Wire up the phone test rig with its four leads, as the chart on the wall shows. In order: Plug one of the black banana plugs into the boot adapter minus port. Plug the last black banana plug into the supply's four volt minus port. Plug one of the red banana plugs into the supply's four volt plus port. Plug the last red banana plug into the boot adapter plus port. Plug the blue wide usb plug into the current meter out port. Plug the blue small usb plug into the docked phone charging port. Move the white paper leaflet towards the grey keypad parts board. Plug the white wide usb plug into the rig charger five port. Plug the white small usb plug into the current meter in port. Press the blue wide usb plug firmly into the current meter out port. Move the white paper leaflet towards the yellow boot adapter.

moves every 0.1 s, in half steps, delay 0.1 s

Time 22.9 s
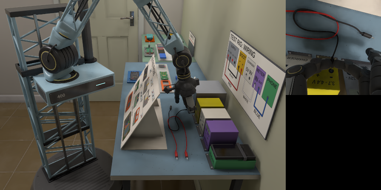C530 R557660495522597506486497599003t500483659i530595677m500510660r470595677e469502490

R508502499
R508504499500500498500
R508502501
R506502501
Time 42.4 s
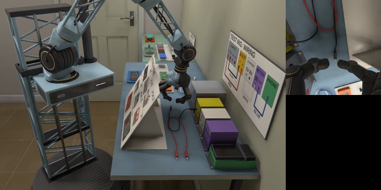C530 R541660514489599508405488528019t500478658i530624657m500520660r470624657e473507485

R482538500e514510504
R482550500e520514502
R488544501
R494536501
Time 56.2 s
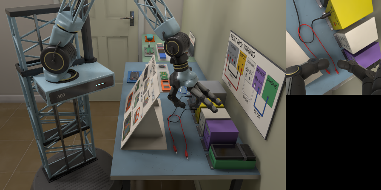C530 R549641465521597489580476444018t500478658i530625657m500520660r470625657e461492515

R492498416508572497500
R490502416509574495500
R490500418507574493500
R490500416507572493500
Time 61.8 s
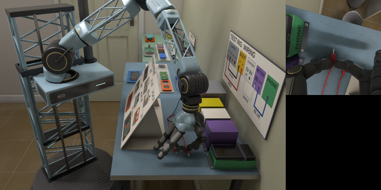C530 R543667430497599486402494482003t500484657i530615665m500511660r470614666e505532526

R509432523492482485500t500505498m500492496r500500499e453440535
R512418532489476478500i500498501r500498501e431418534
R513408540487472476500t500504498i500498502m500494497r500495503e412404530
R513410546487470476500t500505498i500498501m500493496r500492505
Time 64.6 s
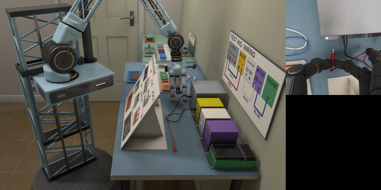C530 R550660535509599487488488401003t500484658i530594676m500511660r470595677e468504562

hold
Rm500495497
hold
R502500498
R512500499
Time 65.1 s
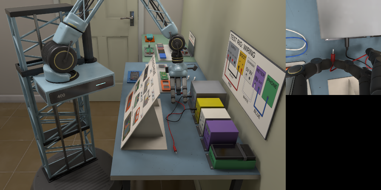C530 R551661535508599487488488401003t500484658i530594676m500511660r470595677e470505563

R524500499
R530500500
R526498499500500498500
R520498500
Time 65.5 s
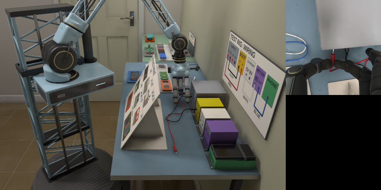C530 R555661535508599487488488401003t500484658i530594676m500511660r470595677e472507563

R512500499
R510500499
R508500499
R508500501
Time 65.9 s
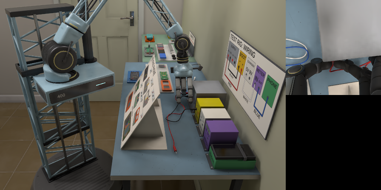C530 R558661535509599487488488401003t500484658i530594676m500511660r470595677e474508563

R508500499
R508498499
R508498499
hold
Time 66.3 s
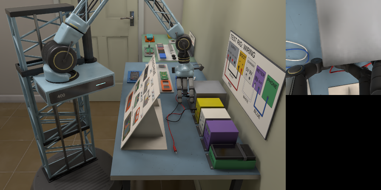C530 R559661535509599487488488401003t500484658i530594676m500511660r470595677e475509563

Rt500505497m500493497
Rt500506497m500491495
Rt500507496m500489494
Rm500488493
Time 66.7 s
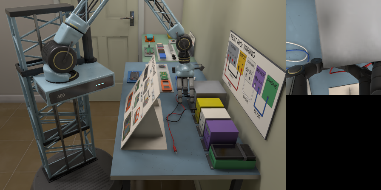C530 R560661535509599487487488402003t500484658i530594676m500511660r470595677e475509563

Rt500508495m500487492
Rt500509495m500486492
hold
hold
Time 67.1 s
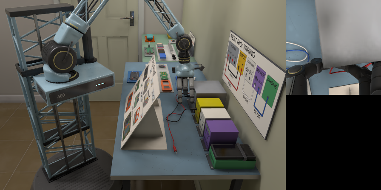C530 R560661535509599487487488402003t500485658i530594676m500511660r470595677e475509564

hold
hold
hold
hold
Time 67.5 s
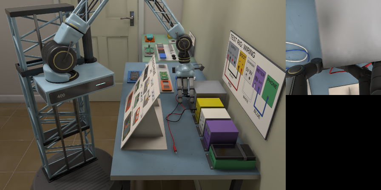C530 R560661535509599487487488402003t500485658i530594676m500511660r470595677e475509564

hold
hold
hold
hold
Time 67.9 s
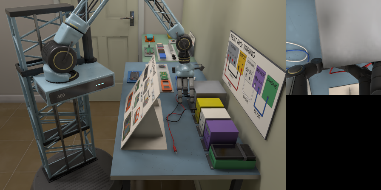C530 R560661535509599487487488402003t500485658i530594676m500511660r470595677e475509564

hold
hold
hold
hold
hold
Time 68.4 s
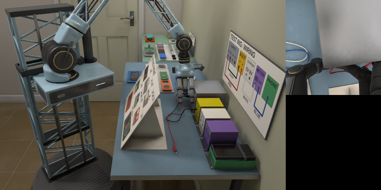C530 R560661535509599487487488402003t500485658i530594676m500511660r470595677e475509564

hold
hold
hold
hold
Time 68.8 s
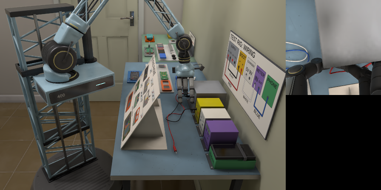C530 R560661535509599487487488402003t500485658i530594676m500511660r470595677e475509564

hold
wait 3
R488498501
R476498499
R466498500
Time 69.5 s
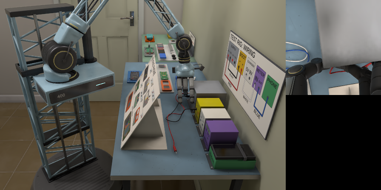C530 R559661535509599487487488402003t500485658i530594676m500511660r470595677e474509563

R468500500t500506496i500499500m500490494r500499500
R480502500t500504497m500493496
R492500499
R498500500i500501500
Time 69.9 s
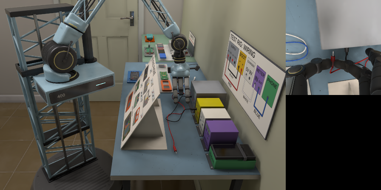C530 R554661535509599487488488401003t500485658i530594676m500511660r470594677e471506563

hold
hold
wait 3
R514500502500506500500
R526500503500510500500
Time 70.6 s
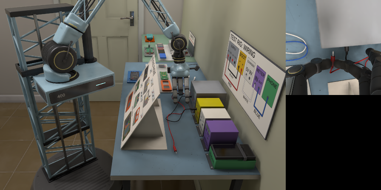C530 R553661535509599487488488401003t500484658i530595676m500511660r470594677e471506563

R530502504500510498500
R520502500
R514500498
R510500499
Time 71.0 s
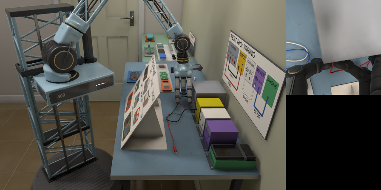C530 R558661536509599486482488402003t500484658i530595676m500511660r470594677e474509565

R508500499
R506498501
hold
R502500500
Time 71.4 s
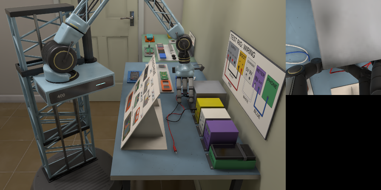C530 R560661536509599486482488402003t500485658i530595676m500511660r470594677e475510565

hold
Rr500501500
hold
hold
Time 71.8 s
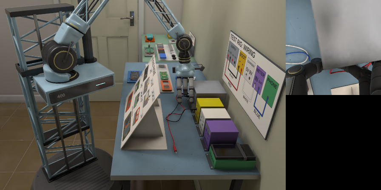C530 R560661536509599486482488402003t500485658i530595676m500511660r470594676e475510565

hold
hold
hold
hold
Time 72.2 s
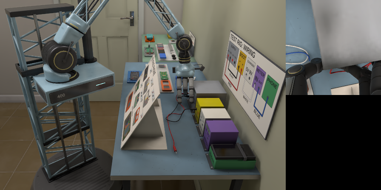C530 R560661536509599486482488402003t500485658i530595676m500511660r470595677e475510565

hold
hold
hold
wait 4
R502500500
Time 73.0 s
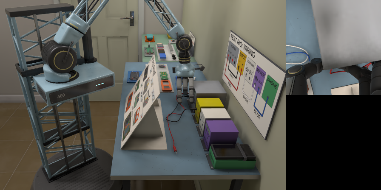C530 R560661536509599486482488402003t500485658i530595676m500511660r470595677e475510565

R504500500
R506500499t500505498m500492496
R506500499t500506497m500491495
R506500501m500490494
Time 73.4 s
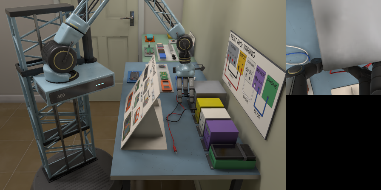C530 R561661536509599486482488402003t500485658i530595676m500511660r470595677e475510565

R504500500t500507496m500488493
Rt500508496m500487493
Rt500509495m500486492
hold
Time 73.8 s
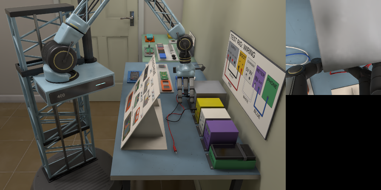C530 R561661536509599486481488402003t500485658i530595676m500511660r470595677e475510565

hold
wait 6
R502500498
R504498497
R505498495
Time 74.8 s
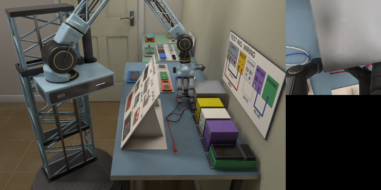C530 R561661536509599486481488402003t500485658i530595676m500511661r470595677e475510565

R505498493t500506496m500490494
Rt500502499m500496498
Rt500499500m500501500
hold
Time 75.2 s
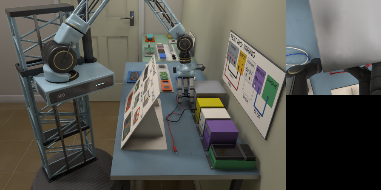C530 R561661535510599486481488402003t500485658i530594677m500511661r470595677e475510565

R505498495500498502500t500499500m500502500
Rt500498500m500502500
Rt500496500m500504500
Rt500496500i500507497m500506500r500510495
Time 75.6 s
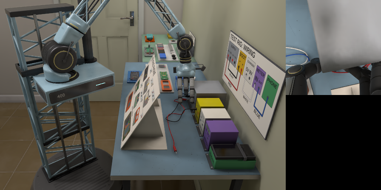C530 R561661535509599486481488403005t500484658i530593677m500512661r470595677e475510565

Ri500523487m500504500r500517491
Ri500522488r500522486
R500498496i500529479m500501500r500519487
R488500497498496500500i500522482
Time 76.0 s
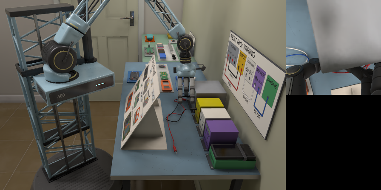C530 R562661535509599486481488403013t500480658i530609669m500517660r470610669e475510565

R474500497496492500500i500520481r500508493
R466502498494490497500i500507493
R470502498492492497500i500497503r500503497
R482504498492492497500i500493508
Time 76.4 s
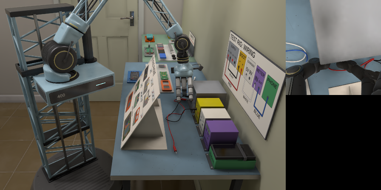C530 R558661534511598484485486402014t500480658i530633649m500517660r470621661e473508565

R490504501492492497500i500496504
Ri500498502
Rr500505496
hold
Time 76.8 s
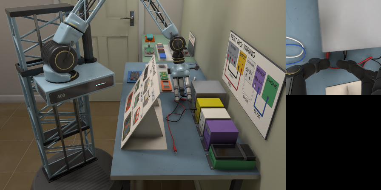C530 R555662534514597480489482402014t500480658i530626656m500517660r470621660e470508568

Rt500502500m500498500r500503497
Rt500505500m500495500
Rm500495500
Rt500505500m500495500
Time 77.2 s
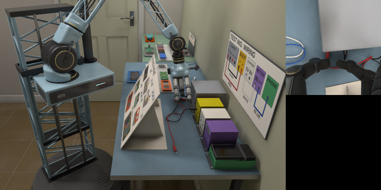C530 R555662534514597480489482402011t500481658i530625657m500516660r470625657e470508568

Rt500504500m500495500
Rt500504500m500495500
Rt500504500m500495500
Rt500505499
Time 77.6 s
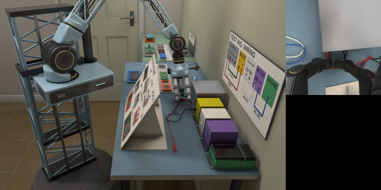C530 R555662534514597480489482402000t500486659i530625657m500510661r470625657e470508568

Rt500501498m500497498r500499501
R506498499t500502498i500497503m500496497r500495505
R510494497i500495504m500495497r500493506
R514492498i500494505m500496498r500493506
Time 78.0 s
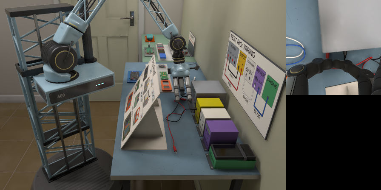C530 R556661534514597480489482402000t500488658i530624658m500508660r470623659e470508568

R514490498i500495504r500495504
R516494498i500494505r500495504
R516498498i500494504
R516500498i500496503r500497502
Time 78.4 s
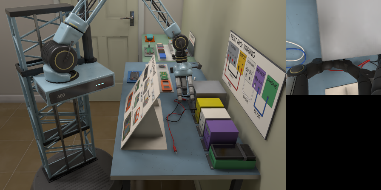C530 R559660534514597480489482402000t500488658i530617664m500508660r470616664e471509568

R516498500m500497499
Rt500501499i500497502r500499501
Rr500498501
Rr500498501
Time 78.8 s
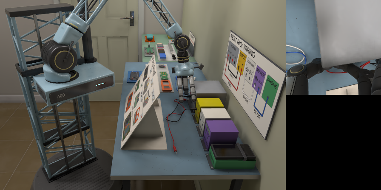C530 R561660534514597480487482402000t500488658i530613666m500508660r470614666e473510568

Rr500500499
Rr500499501
R496498502
R482496502m500498498
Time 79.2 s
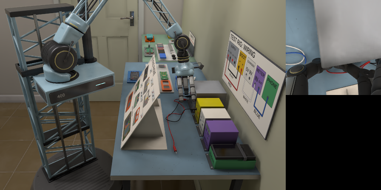C530 R561660533514597480487482403000t500488658i530613666m500507660r470612667e473510569

R475494503r500499500
Rt500501499r500501499e492486483
Rr500500499e501488472
Rr500499500e506490466
